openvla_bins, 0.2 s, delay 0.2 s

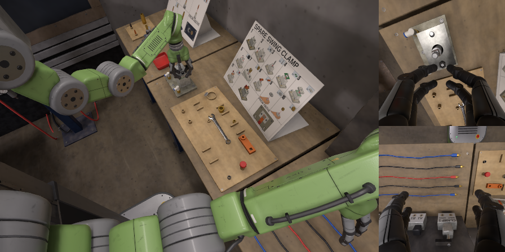R 305 178 493, 13 54 83, -46 -71 53, 126, tips 18 -74 147, 18 74 147, -18 74 147, -18 -74 147. L -32 -248 1021, 14 54 83, 98 -18 -4, 17, tips 19 17 147, 18 -17 146, -18 -17 146, -18 17 146. Base. Camera 817, -14 -54 -83

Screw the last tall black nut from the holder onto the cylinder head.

128 128 128 128 128 128 255 128 128 128 128 128 128 128 128 128 128 128 128 136 147 112 129 133 136 39 128 129 127 128 128 128 128 126 128 128 129 128 128 128 128
